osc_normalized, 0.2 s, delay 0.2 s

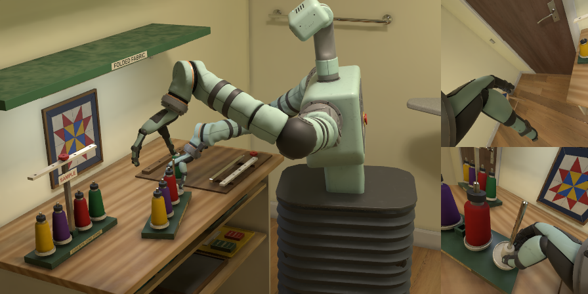R 542 -68 55, -7 48 -87, 99 10 -2, 22, tips 13 23 105, 18 59 106, 4 57 105. L 409 522 394, 0 0 -100, -71 -71 0, 81, tips 13 10 103, 18 -89 104, 3 -90 105. Base. Camera -64 1917 948, 21 -92 -34, -98 -21 -3

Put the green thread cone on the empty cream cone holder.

[0.005, 0.005, 0.001, 0.000, 0.000, 0.000, 0.24, 0.000, 0.000, 0.000, 0.000, 0.000, 0.000, 0.000, 0.000, 0.000, 0.000, 0.000, 0.000, 0.000, 0.000, 0.000, -1.00, 0.000, 0.000, 0.000, 0.000, 0.000, 0.000, 0.000, 0.000, 0.000, 0.000, 0.000, 0.000]
